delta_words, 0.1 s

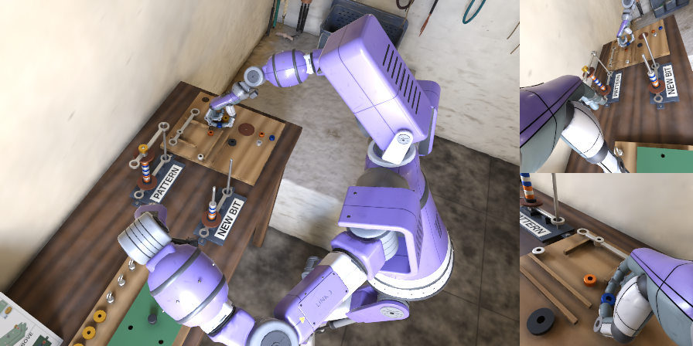R 7 1140 1074, -1 93 -38, -100 0 3, 6, tips 18 31 106, 18 61 108, 7 43 72, -10 40 63. L -107 890 484, 0 100 0, 15 0 -99, 96, tips 15 12 123, 21 -106 124, 4 -106 125, -13 -107 122. Base. Camera 1156, 10 78 61, 99 -13 0

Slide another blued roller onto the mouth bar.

R left 1 up 28 near 13 cw 1 close 3t500501500i501497498m500500497r500500497 L up 1 B500500500
